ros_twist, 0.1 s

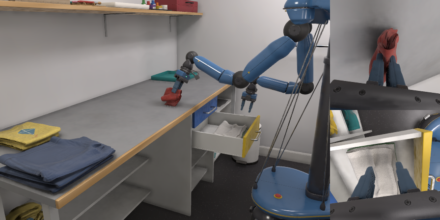R 377 -202 682, 18 0 -98, -98 -1 -18, 44. L 706 259 882, 33 37 -87, 11 90 42, 12. Base. Camera -25 1768 1273, 45 -85 -29, -89 -46 -2

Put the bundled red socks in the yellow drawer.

right_twist: {linear: {x: 0.000, y: 0.000, z: 0.000}, angular: {x: 0.00, y: 0.00, z: 0.00}}
right_gripper: {position: 0.044}
left_twist: {linear: {x: -0.072, y: -0.038, z: 0.105}, angular: {x: 0.04, y: -0.06, z: -0.45}}
left_gripper: {position: 0.006}
cmd_vel: {linear: {x: 0.000, y: 0.000}, angular: {z: 0.00}}
